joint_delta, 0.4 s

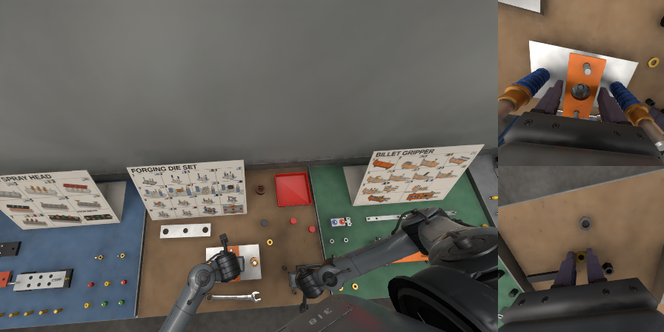R joints 0 39 -91 95 1 -56 114, 36 -152 12, 0 0 -100, 42 91 0, 23. L joints 0 21 -57 94 -40 -72 -108, 203 50 77, 0 0 -100, -41 -91 0, 66. Torso joints 769. Base. Head -29 69. Camera 209 -27 996, 32 -17 -93, -48 -88 0

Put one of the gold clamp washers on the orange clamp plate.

R500501500501500499500477 L366434709628393366497500 B500500500
